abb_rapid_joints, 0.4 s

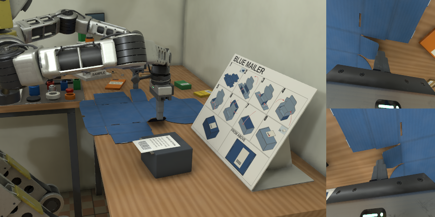R joints 102 28 -113 82 -77 75 -120, 512 -151 50, 0 -1 -100, 18 98 -1, 0. L joints 100 24 -117 60 -71 76 -159, 577 203 51, 0 1 -100, 18 98 1, 0. Torso joints 309. Base. Camera -49 -1215 527, 44 82 -35, 88 -47 2
T_ROB_R: MoveAbsJ [102.0,28.4,-113.5,81.6,-76.7,74.8,-120.2], vmax, fine, tool0;
T_ROB_R: g_MoveTo 0.0;
T_ROB_L: MoveAbsJ [100.1,24.4,-116.7,59.8,-70.9,75.9,-159.2], vmax, fine, tool0;
T_ROB_L: g_MoveTo 0.0;
Set_torso [309.3];
Set_base [0.0,0.0,0.0];

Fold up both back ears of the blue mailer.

T_ROB_R: MoveAbsJ [99.9,30.1,-115.5,82.5,-78.2,71.0,-121.2], vmax, fine, tool0;
T_ROB_L: MoveAbsJ [96.7,25.1,-116.8,57.9,-71.6,73.4,-161.7], vmax, fine, tool0;
T_ROB_L: g_MoveTo 0.1;
Set_torso [310.6];
